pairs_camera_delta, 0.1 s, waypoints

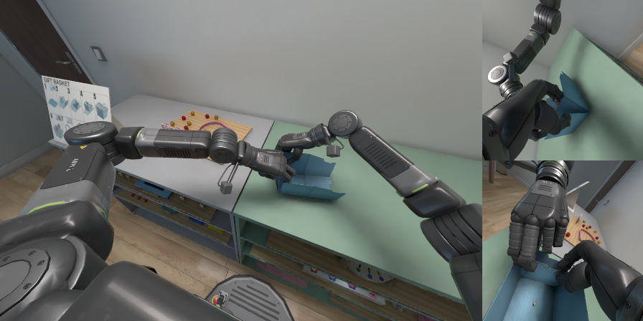R 144 8 574, -18 69 71, -91 -39 15, 0, tips 14 35 123, 23 45 124, 6 49 123, -10 43 56, -22 42 51. L 120 55 526, 37 38 84, -91 -4 42, 24, tips 16 -30 122, 23 -70 124, 6 -70 123, -10 -41 62, -21 -39 57. Base. Head 22 44. Camera 510, -2 -69 -73

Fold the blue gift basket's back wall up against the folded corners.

R: rotation rx=+0.0 ry=-0.2 rz=+0.1 thumb thumb_x=+0 thumb_y=-1 thumb_z=+0 index index_x=+0 index_y=-1 index_z=+0 middle middle_x=+0 middle_y=-1 middle_z=+0 ring ring_x=+0 ring_y=+0 ring_z=+0 little little_x=+0 little_y=+0 little_z=+0 | L: position x=-2 y=+0 z=+3 rotation rx=+2.9 ry=-5.0 rz=+1.2 grip=-16 thumb thumb_x=+0 thumb_y=-5 thumb_z=-1 index index_x=+0 index_y=+5 index_z=+0 middle middle_x=+0 middle_y=+4 middle_z=+1 ring ring_x=+0 ring_y=+0 ring_z=-4 little little_x=+0 little_y=+0 little_z=-3 | base forward=+0 left=+0 turn_left=+0.0 | head pan=-0.3 tilt=+0.0
